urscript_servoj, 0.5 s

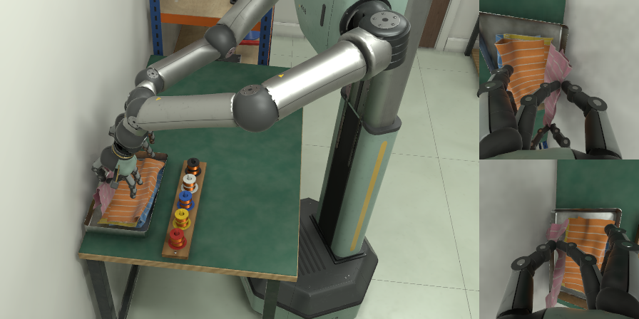R joints 44 -6 -36 59 -32 -103 -98, 653 -58 148, 20 -40 -89, -90 28 -33, 0, tips 0 -13 147, 23 77 145, 0 2 147, -23 86 142. L joints 82 19 -106 61 -45 1 -68, 724 79 150, 32 -28 -91, 86 -32 40, 0, tips 0 13 146, 23 -77 145, 0 -5 148, -23 -87 142. Torso joints 847. Base. Camera 756 1165 1294, -25 -66 -71, -95 31 4
servoj([0.7662, -0.1040, -0.6213, 1.0239, -0.5640, -1.7916, -1.7057]) # right
rq_move(255) # right
set_thumb([0.000, -0.013, 0.147]) # right
set_index([0.023, 0.077, 0.145]) # right
set_middle([0.000, 0.002, 0.147]) # right
set_ring([-0.023, 0.086, 0.142]) # right
servoj([1.4344, 0.3369, -1.8463, 1.0723, -0.7869, 0.0176, -1.1868]) # left
rq_move(255) # left
set_thumb([0.000, 0.013, 0.146]) # left
set_index([0.023, -0.077, 0.145]) # left
set_middle([0.000, -0.005, 0.148]) # left
set_ring([-0.023, -0.087, 0.142]) # left
set_torso([0.847])
set_base([0.000, 0.000, 0.0000])

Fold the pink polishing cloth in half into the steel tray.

servoj([0.7440, -0.1384, -0.5655, 1.0152, -0.5635, -1.8322, -1.7207]) # right
set_thumb([0.000, -0.002, 0.142]) # right
set_index([0.023, 0.078, 0.145]) # right
set_middle([0.000, -0.010, 0.141]) # right
set_ring([-0.023, 0.089, 0.140]) # right
servoj([1.4380, 0.3316, -1.8556, 1.0663, -0.8350, 0.0415, -1.1825]) # left
set_thumb([0.000, 0.002, 0.142]) # left
set_middle([0.000, 0.010, 0.141]) # left
set_ring([-0.023, -0.088, 0.141]) # left
set_base([0.000, 0.000, 0.0002])
